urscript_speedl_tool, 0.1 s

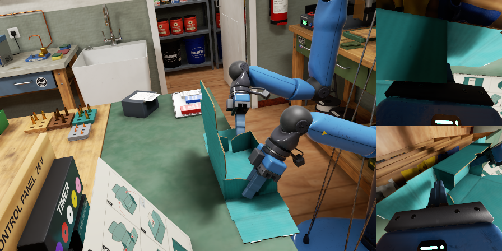R 112 542 946, -11 72 -69, 10 -68 -73, 0. L 93 570 682, -57 81 -12, 13 -6 -99, 7. Base. Camera 1493, -5 46 88, 99 11 0

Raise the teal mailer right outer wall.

speedl(in_tool([0.134, -0.055, -0.065, 0.34, -1.06, -0.14]), a=5) # right
rq_move(254) # right
speedl(in_tool([0.000, 0.000, 0.000, 0.00, 0.00, 0.00]), a=5) # left
rq_move(255) # left
set_base([0.000, 0.000, 0.00])
